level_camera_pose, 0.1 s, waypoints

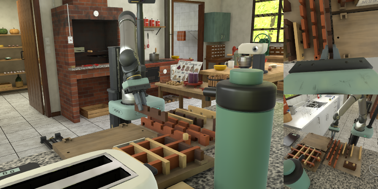R -3 289 1037, 26 90 -36, -81 0 -59, 13. Base. Camera 395, -1 22 98, 100 3 0
R499572509526590464419500441013 B500500500

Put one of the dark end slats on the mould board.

R487573500527589464420500440000
